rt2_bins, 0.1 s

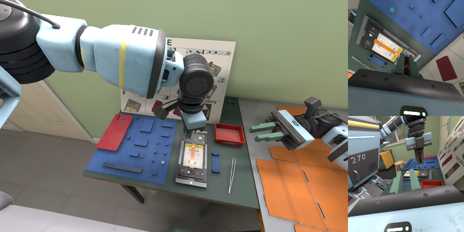R 477 -191 112, -32 95 0, 95 32 0, 20. L 482 8 70, 0 0 -100, 93 38 0, 10. Base. Head 9 49. Camera 223 12 439, 65 10 -75, 15 -99 0

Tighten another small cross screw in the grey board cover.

0 128 128 128 128 128 128 209 128 128 128 128 128 83 255 128 128 128 128 128
